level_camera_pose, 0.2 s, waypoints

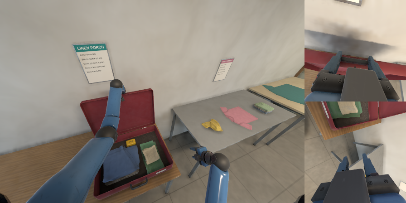R 282 701 331, -18 80 57, -24 -60 77, 45. L -286 475 733, -25 70 67, 94 0 35, 80. Base. Head 0 38. Camera 1016, 0 62 79, 100 0 0
R571675333482580557476440577045 L428619433475570567594500535080 B500500500 E500500

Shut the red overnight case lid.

R571675333482580557476440576045 L434616417476571566594500534075 E499500
